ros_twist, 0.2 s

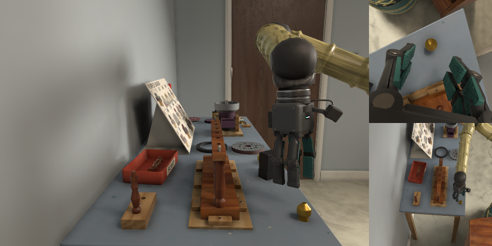R 574 72 96, -3 9 -100, 67 74 4, 60. Camera 758 612 321, 7 -98 -21, -100 -7 -3

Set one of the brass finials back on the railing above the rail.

twist: {linear: {x: -0.062, y: 0.056, z: -0.085}, angular: {x: -0.29, y: -0.15, z: 0.41}}
gripper: {position: 0.060}
